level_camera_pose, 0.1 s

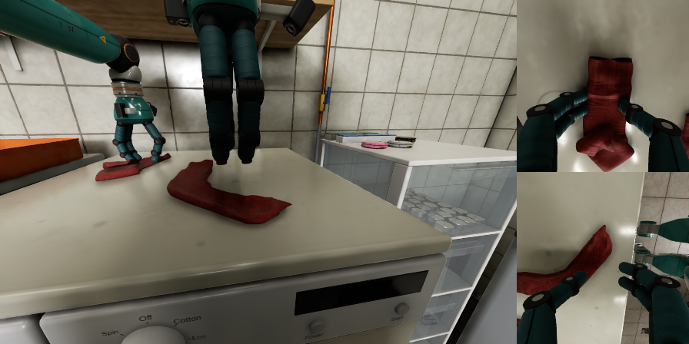R -30 26 186, 1 100 0, 25 0 -97, 45, tips 0 -32 146, 12 31 147, -12 30 146. L -304 103 449, 1 100 3, 99 -1 -12, 41, tips 0 30 145, 12 -29 146, -12 -29 146. Base. Head -10 18. Camera 120, 0 31 95, 100 0 0
R492506296501600500525500403045t500500500i500500500m500500500 L424526362501600503599499488041t500500500i500500500m500500500 B500500500 E500500

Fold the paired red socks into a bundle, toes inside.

R492507297501600500525500403045i500499500 L424527362501600503599499488041t500499501i500502501m500502501
